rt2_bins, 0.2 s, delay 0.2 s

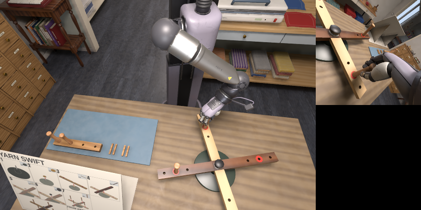R 456 -44 133, 2 -1 -100, 37 -93 1, 8, tips 13 29 105, 20 49 105, 5 50 106, -9 34 53. Base. Camera 771 -258 756, -56 3 -83, 11 99 -5

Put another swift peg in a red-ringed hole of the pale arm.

0 137 105 127 128 128 128 255 128 128 128 128 128 128 128 128 128 128 128 128 128 128 128
